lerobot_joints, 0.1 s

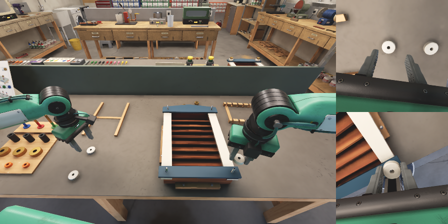R joints 110 47 -105 134 -81 81 -86, 403 -171 132, 1 0 -100, -17 -98 0, 33. L joints 112 85 -117 129 90 -85 -56, 404 401 78, 0 -1 -100, -98 17 0, 53. Torso joints 604. Base. Head 10 42. Camera 135 15 542, 73 13 -67, 17 -99 0
{"right_j1.pos": 110.4, "right_j2.pos": 47.4, "right_j3.pos": -105.3, "right_j4.pos": 133.7, "right_j5.pos": -80.6, "right_j6.pos": 80.8, "right_j7.pos": -86.3, "right_grip.pos": 30, "left_j1.pos": 112.5, "left_j2.pos": 84.7, "left_j3.pos": -116.7, "left_j4.pos": 129.4, "left_j5.pos": 89.5, "left_j6.pos": -85.0, "left_j7.pos": -55.9, "left_grip.pos": 48, "t1.pos": 604.1, "forward.pos": 0.0, "left.pos": 0.0, "turn_left.pos": 0.0, "pan.pos": 9.9, "tilt.pos": 42.1}

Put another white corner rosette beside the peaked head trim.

{"right_j1.pos": 110.4, "right_j2.pos": 47.4, "right_j3.pos": -105.3, "right_j4.pos": 133.7, "right_j5.pos": -80.6, "right_j6.pos": 80.8, "right_j7.pos": -86.3, "right_grip.pos": 1, "left_j1.pos": 108.2, "left_j2.pos": 83.2, "left_j3.pos": -120.3, "left_j4.pos": 127.3, "left_j5.pos": 84.7, "left_j6.pos": -78.5, "left_j7.pos": -56.1, "left_grip.pos": 48, "t1.pos": 604.2, "forward.pos": 0.0, "left.pos": 0.0, "turn_left.pos": 0.0, "pan.pos": 9.9, "tilt.pos": 42.1}
